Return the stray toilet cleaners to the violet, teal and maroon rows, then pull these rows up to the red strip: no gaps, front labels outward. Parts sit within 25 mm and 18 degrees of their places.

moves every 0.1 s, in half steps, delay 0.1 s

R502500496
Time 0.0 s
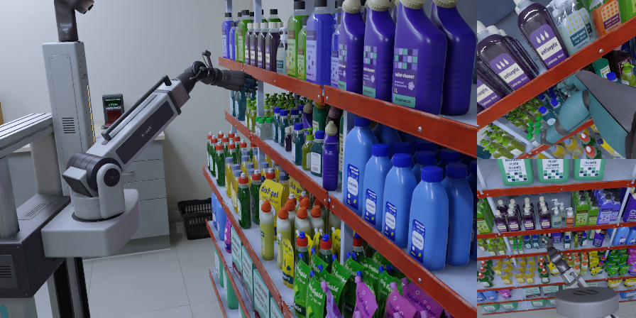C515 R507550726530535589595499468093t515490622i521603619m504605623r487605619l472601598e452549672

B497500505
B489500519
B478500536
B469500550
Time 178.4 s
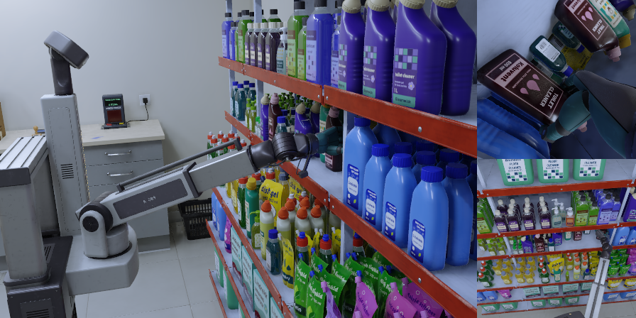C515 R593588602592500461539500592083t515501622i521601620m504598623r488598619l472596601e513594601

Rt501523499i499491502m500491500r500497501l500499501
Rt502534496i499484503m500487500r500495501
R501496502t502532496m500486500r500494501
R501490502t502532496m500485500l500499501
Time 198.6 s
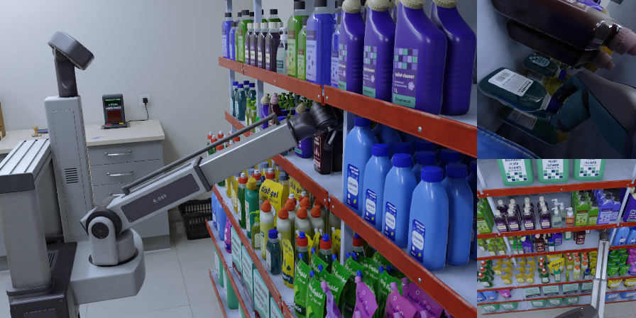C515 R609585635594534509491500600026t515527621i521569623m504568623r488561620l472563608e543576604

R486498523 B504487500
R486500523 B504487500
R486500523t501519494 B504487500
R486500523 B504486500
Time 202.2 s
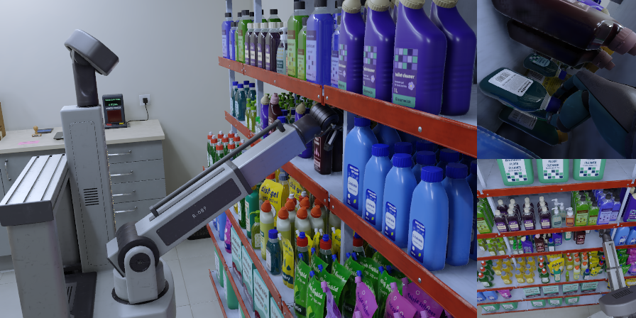C515 R609585635594534509491500600026t515527622i521569623m504568623r488561620l472563608e545577596

R488498522 B504487500
R488498522 B504487500
R488500522 B504487500
R487500520 B504488500
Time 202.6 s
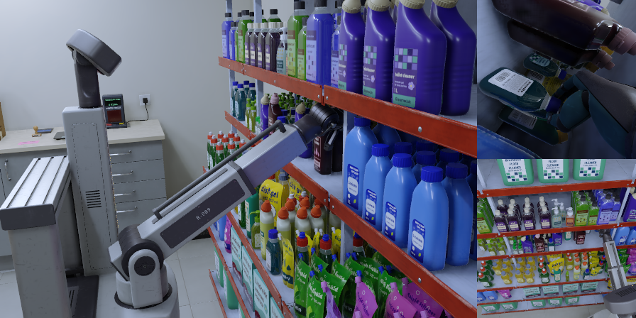C515 R609585635594534509491500600026t515527622i521569623m504568623r488561620l472563608e546577595

R489498519 B504488500
R489498519498500501500 B504488500
R489498517 B504489500
R491500515 B503490500
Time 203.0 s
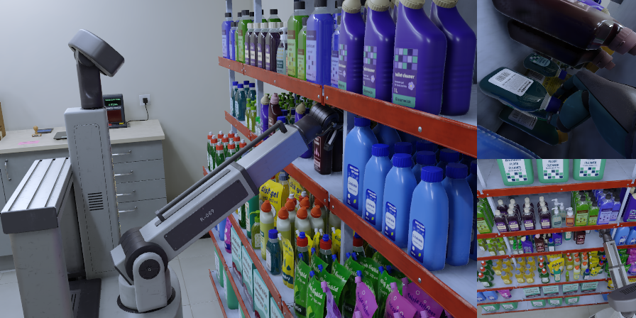C515 R609585635594534509491500600026t515527622i521569623m504568623r488561620l472563608e546577594

R491500515 B503490500
R489498517 B503490500
R493498514 B503491500
R492498513 B503492500
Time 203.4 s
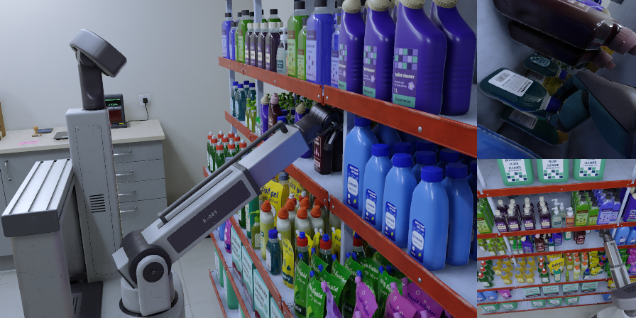C515 R609585635594534509491500600026t515527622i521569623m504568623r488561620l472563608e547577594

R492498513 B503492500
R494500513 B502492500
R495500510 B502493500
R494498509 B502493500
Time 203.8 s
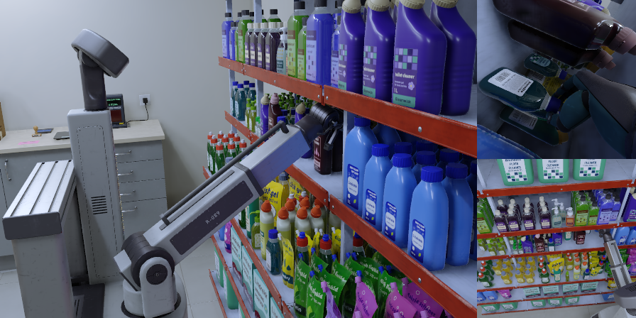C515 R609585635594534509491500600026t515527622i521569623m504568623r488561620l472563608e547577593

R495498508 B502494501
R497498507 B502495501
R495498508 B502495500
R497500507 B501495499
